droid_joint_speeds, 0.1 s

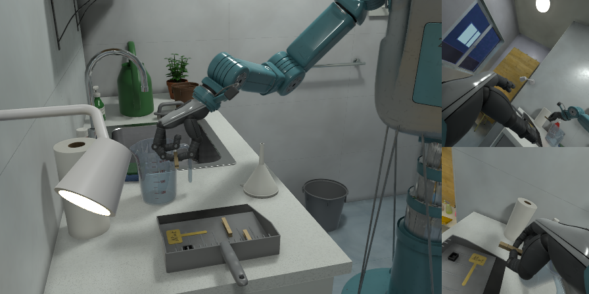R joints 26 37 -2 84 10 -67 64, 566 -509 132, 32 10 -94, 52 -85 8, 0, tips 18 35 106, 19 54 108, 6 44 67. L joints 7 40 -44 106 17 21 91, 394 54 187, 8 -100 0, -96 -8 -25, 96, tips 15 12 123, 21 -106 124, 4 -106 125. Torso joints 355. Camera 1185 -70 460, -82 -44 -36, -47 88 -1

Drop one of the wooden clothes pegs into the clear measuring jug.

[-0.34, 0.30, 0.41, 0.21, 0.16, -0.06, 0.00, 1.00, 0.000, -0.010, 0.000, 0.000, 0.010, 0.000, 0.000, 0.000, 0.000, 0.00, 0.00, 0.00, 0.00, 0.00, 0.00, 0.00, 0.00, 0.000, 0.000, 0.000, 0.000, 0.000, 0.000, 0.000, 0.000, 0.000, 0.000]
